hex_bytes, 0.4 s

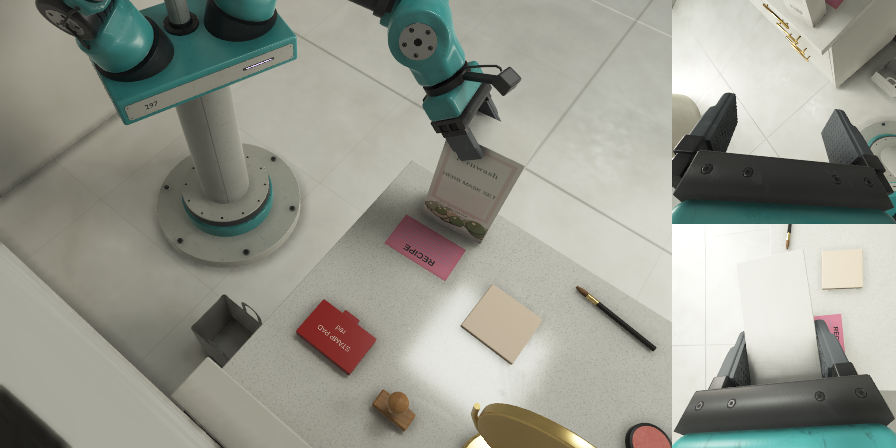R 239 626 524, 57 74 -36, -53 0 -85, 60. L 140 526 852, 41 70 -58, -87 50 -2, 94. Camera 1756, 3 86 50, 100 -3 0

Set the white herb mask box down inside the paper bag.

8BA88A6208077F08066DB800800800800800800000
